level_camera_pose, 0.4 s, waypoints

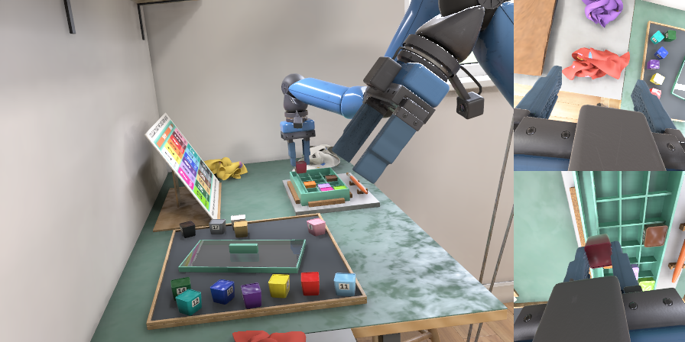R 96 352 1417, 0 100 0, 99 0 15, 31. L 106 144 568, -64 77 -5, -7 0 100, 94. Camera 457, -2 25 97, 100 10 0
R524588604500600500599500515031 L527536392436577495493500600094

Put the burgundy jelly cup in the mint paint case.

R528591612500600501600500507022
